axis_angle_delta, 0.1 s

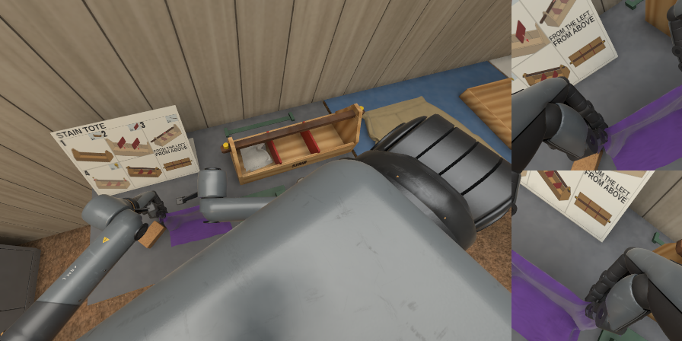R 375 -37 138, -27 20 -94, 91 -26 -32, 0, tips 17 36 122, 24 48 124, 6 44 123, -14 43 57. L 426 117 146, -34 -4 -94, -89 34 31, 0, tips 18 -40 122, 24 -51 125, 6 -42 122, -14 -43 56. Base. Head -36 64. Camera 100 -36 837, 35 -26 -90, -58 -81 0

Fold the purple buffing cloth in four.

right position: 3.3 -1.1 -2.9; rotation: -0.26 -0.95 -0.16 4.9; thumb: 0.5 3.3 -1.7; index: -0.1 -1.7 -0.9; middle: 0.0 -1.4 -1.0; ring: 0.0 0.0 0.0
left position: 3.4 -1.2 -2.9; rotation: -0.34 -0.92 0.20 5.3; thumb: 0.4 -3.1 -1.6; index: -0.2 2.3 -1.1; middle: 0.0 1.2 -0.9; ring: 0.0 0.0 0.0
base: 0.0 0.0 0.0
